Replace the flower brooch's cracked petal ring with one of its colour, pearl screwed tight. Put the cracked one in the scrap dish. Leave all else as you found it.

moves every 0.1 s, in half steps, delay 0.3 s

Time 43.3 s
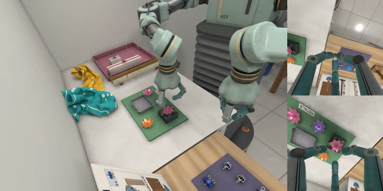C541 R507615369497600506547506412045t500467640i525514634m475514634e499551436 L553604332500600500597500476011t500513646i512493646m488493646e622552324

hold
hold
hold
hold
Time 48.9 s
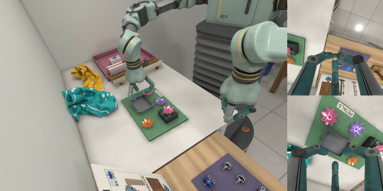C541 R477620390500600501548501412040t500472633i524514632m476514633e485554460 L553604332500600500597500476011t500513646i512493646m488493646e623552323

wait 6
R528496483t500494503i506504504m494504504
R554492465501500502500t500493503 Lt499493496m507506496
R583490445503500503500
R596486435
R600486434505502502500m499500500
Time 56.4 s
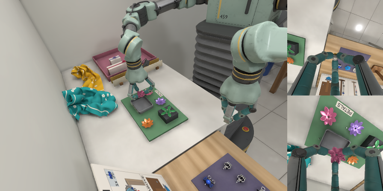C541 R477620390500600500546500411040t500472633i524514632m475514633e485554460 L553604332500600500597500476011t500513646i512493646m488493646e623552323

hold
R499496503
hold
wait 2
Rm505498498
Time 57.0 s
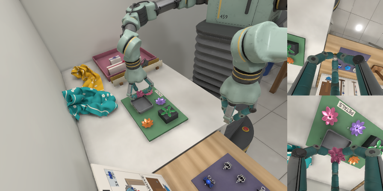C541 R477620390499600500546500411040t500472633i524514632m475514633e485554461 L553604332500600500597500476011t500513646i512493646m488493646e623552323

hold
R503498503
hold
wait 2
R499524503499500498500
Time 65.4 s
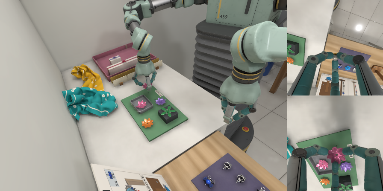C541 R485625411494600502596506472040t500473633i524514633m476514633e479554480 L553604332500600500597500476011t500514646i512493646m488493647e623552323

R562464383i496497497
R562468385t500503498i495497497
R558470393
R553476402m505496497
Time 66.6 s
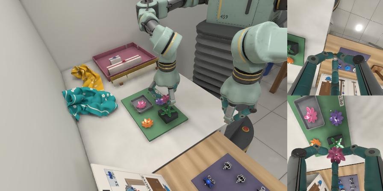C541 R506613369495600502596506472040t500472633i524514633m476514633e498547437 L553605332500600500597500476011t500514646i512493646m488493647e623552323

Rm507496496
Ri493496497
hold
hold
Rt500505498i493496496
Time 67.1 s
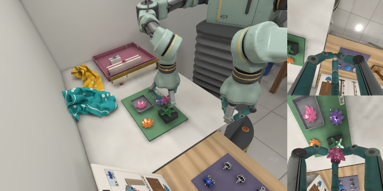C541 R506615369495600502596506472040t500472633i524514633m476514633e498548437 L553604332500600500597500476011t500514646i512493646m488493647e623552323

hold
Ri492496496
Rt500506498m508495496
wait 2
R497518503501500502500t500506497m508495495
R497536503503500503500
R497550503505500502500i492495495
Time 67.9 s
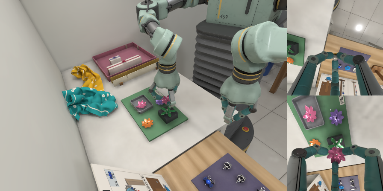C541 R506615369495600502596506472040t500473633i524514633m476514633e498548437 L553604332500600500597500476011t500514646i512493646m488493647e623552323

R499550503505500502500m509494495
R499542503
R499534503 Li495502497m508506495
R500524504i491494495m509494494
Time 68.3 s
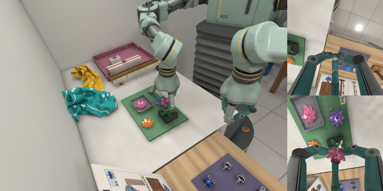C541 R506619369494600504596507472040t500473633i524514633m476514633e499551436 L553604332500600500597500476011t500514646i512493646m488493647e623552323

R502518504
R502514504
R501512502
R499510503m510494494
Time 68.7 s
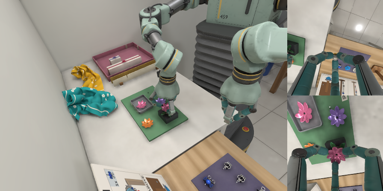C541 R505626369493600505596508472040t500473633i524514633m476514633e500555435 L553605332500600500597500476011t500514646i512493646m488493646e623552323

Rt500506496
Rm510493494 Lt499494497i494503497
R500498504i490494494 Lt499494497i493503497m508506495
Rt500507497 Lt499494497m509506495
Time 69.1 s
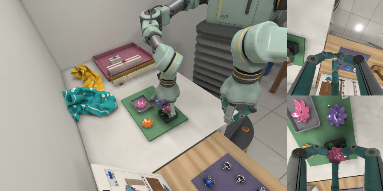C541 R506628369493600505596508472040t500473633i524514633m476514633e501556435 L553604332500600500597500476011t500513646i512493646m488493646e623552323

Lt499494497i493504497
Rm511493494
hold
R500498504500498500500t500499500i497497499m504497499
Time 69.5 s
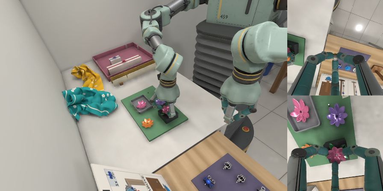C541 R506629369493600505596508472040t500472632i524514633m476514633e501557435 L553604332500600500597500476011t500513646i512493646m488493646e623552323

R500498504500496500500t500498500i498498500m503497500 L496498506
R500496504500494500500t500497501i499499501m502498501 L495498509t499495498i495502498m508506496
Rt500496501i500500501m501499501 L491498510
R498482505500500500500t500496502i502501501m500500501 L491496510
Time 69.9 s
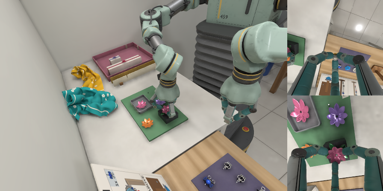C541 R506629369493600505596508472040t500472632i524514633m476514633e501557435 L553604332500600500597500476011t500514646i512493646m488493646e622552323

R500462504498504501500t500496502i503501502m499501501 L491496510
R493436514498506501500i504501502m498501501 L485498515
R482416534497504499500i504502502m497502501 L470498526
R465416564498502496500i504503501m496503501 L446500546t499494497i494503497
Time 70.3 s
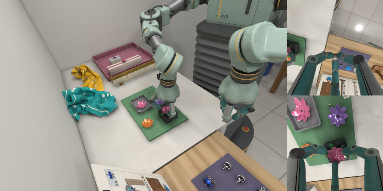C541 R506628369493600505596508474043t500468634i524514634m475514635e500556435 L552605333500600500597500476012t500514646i512493646m488493647e621552324

R449434591m496503501 L420502566
R437454609498500495500 L401504582
R432466618498500495500 L390504588
R431472621498500495500 L389504589498500501500
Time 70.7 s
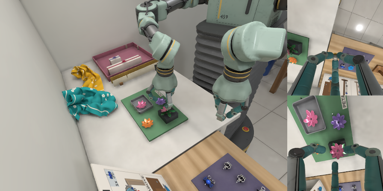C541 R503617373493600504596508472050t500466635i529516636m473516636e496549440 L547605336500600500597500476012t500514646i512493646m488493647e616552325

R433472620498500495500 L390502588
R435474614498500495500 L396504586
R439476608498500495500 L402504581
R447478596 L414508571
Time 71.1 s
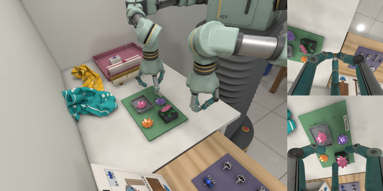C541 R492611391496600502596505472054t500466635i530518636m470517636e485544459 L530606349501600500597499476011t500514646i512493646m488493647e598553332

R453480582498500496500 L428514560
R463484565 L448520545
R474488549 L470524526
R485490531 L488522512
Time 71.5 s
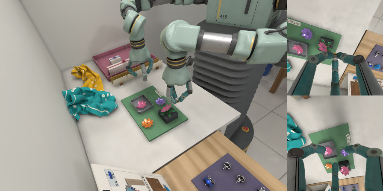C541 R482607409499600500596501472054t500466635i530518636m470518636e479542479 L514607363501600500597499476011t500514646i512493646m488493647e581553344

R494492516 L499514503
R499494507500500500500 L503508501
hold
R503498501
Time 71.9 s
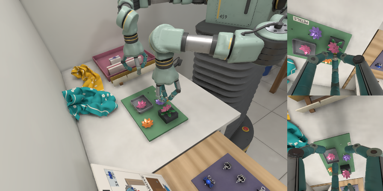C541 R476605418500600500596500472054t500466635i530518636m470518636e478541489 L506611369501600499597499476011t500514646i512493646m488493647e575555350

hold
hold
hold
hold
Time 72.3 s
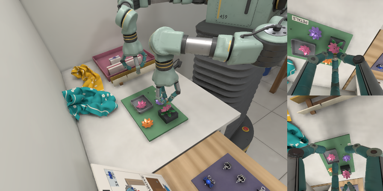C541 R476605419500600500596500472054t500466635i530518636m470518636e478541490 L506612369500600500597500476011t500514646i512493646m488493647e574556351

hold
R504496498 L505498498
R505496498 L507498497
L507498497
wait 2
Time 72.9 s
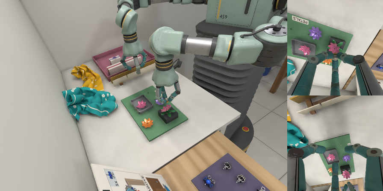C541 R476605419500600500596500472054t500466635i530518636m470518636e478541490 L506612369500600500597500476011t500514646i512493646m488493647e574556351

Lt499494497i493504496m509506495
hold
R504498498 L504496500
R512500484493492499500 L522494486i495503497m508505495
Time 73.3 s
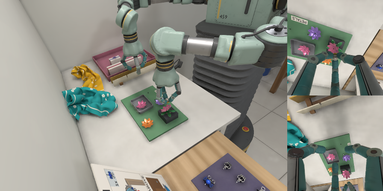C541 R476605419500600500596500472054t500466635i530518636m470518636e478541489 L507612368500600500597500476011t500514646i512493646m488493647e575557350

R523506459484480498500 L546490466
R534510439477468497500 L573486443
R540512427472462495500 L593482428
R542512422471460493500 L605480420
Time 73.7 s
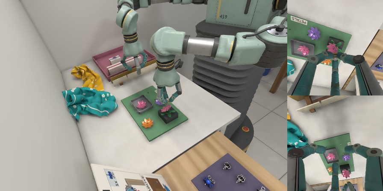C541 R477605418500600498596499474054t500466635i530518636m470518636e478541489 L508612367500600499597500476011t500514646i512493646m488493646e576557350

R542512422470460492500 L608480419
R540512423469460490500 L608480419
R540512423471460489500 L607480420
R539512421470460487500 L602482424
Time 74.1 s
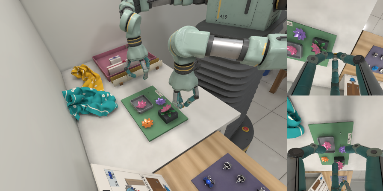C541 R483608405505599484600494495054t500466635i530518636m470518636e478546486 L522610356500600499597500476011t500514646i512493646m488493646e588556339

R539514421472460486500 L595482429
R539516421473460484500 L584484438
R540516423473460484500 L571486449
R538522428475464483500 L555488460
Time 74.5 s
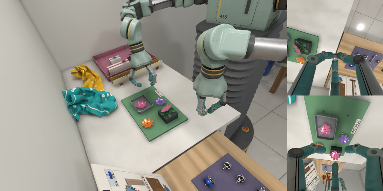C541 R489610392517594470597488520054t500466635i530518636m470518636e479553481 L539607342500600500597500476011t500514646i512493646m488493646e606554329

R536526438479468483500 L542490471
R532528453486478489500 L527492481
R525526472
R518520486497496497500 Li494502498m507506496
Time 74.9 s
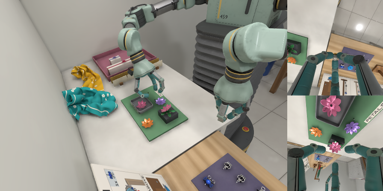C541 R496613379533587463589484542054t500466635i530518636m470518636e482560472 L550605333500600500597500476011t500514646i512494646m488493646e619552324

R509512496
hold
L501498502
R503498501
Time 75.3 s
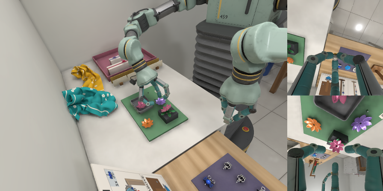C541 R499617373539584462585482550054t500466635i530518636m470518636e484565466 L553605331500600500597500476011t500514646i512493646m488493646e623551323

R503498501
hold
hold
hold
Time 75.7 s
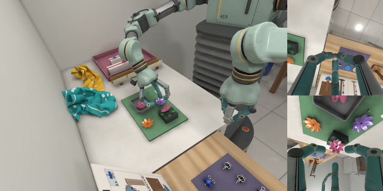C541 R500618373540583462585482550054t500466635i530518636m470518636e485565466 L553605331500600500597500476011t500514646i512493646m488493646e623551323

hold
hold
R500498504 L500498504
L498498505
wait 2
R502496504
hold
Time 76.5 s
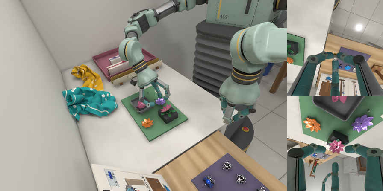C541 R500618373540584462585482549054t500466635i530518636m470518636e485566466 L552605332500600500597500476011t500514646i512493646m488493646e622551323

R502498504
R507510497
R516526491499500503500
R524538485
R525540482499498503500
R520534487
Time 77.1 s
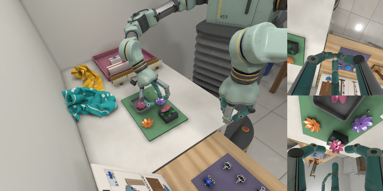C541 R500619373540584462585482549054t500466635i530518636m470518636e485566466 L552605332500600500597500476011t500514646i512493646m488493646e622551324

R516524491
R509514496 Lt499494498i494503497m508506496
R506506499
R504504500
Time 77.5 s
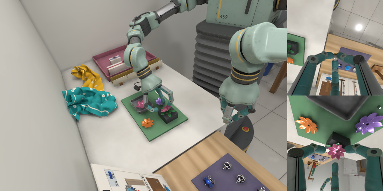C541 R503625370539584462585483550054t500466635i530518636m470518636e487570463 L552605332500600500597500476011t500514646i512493646m488493646e622551324

hold
hold
hold
hold
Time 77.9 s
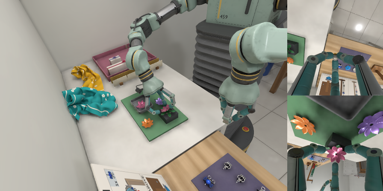C541 R504627369539584462585484550054t500466635i530518636m470518636e487571462 L552605332500600500597500476011t500513646i512493646m488493647e622551324

R503498501t500506497i496498496m504498496
R504500500
Ri496498497m504498497
Rt500501500i497498499m503498499
Ri497498500m503498500
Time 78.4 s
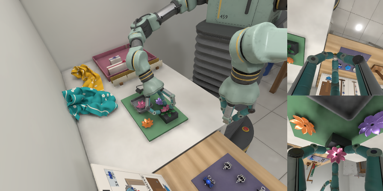C541 R504628369539584462585484550049t500469634i528517634m472517634e487571462 L552605332500600500597500476011t500513646i512493646m488493647e622551324

hold
Rt500501500
Rt500504499i498499499m502499499
Rt500505498i496498498m504498498
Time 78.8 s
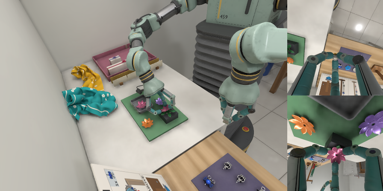C541 R505628369539584462585484550042t500471633i525514633m475514633e488571462 L552605332500600500597500476011t500513646i512493646m488493647e622551324

hold
hold
hold
R501494502501500502500
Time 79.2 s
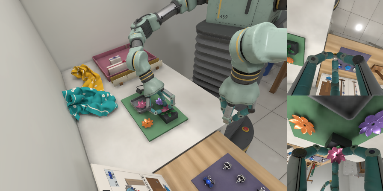C541 R505628369539584462585484550040t500473633i524514633m475515633e488571462 L552605332500600500597500476011t500513646i512493646m488493647e622551324

R502484504505500506500t500503499
R500472504510500513500
R502464504519500522500
R503462501524500529500
R505462498526500534500
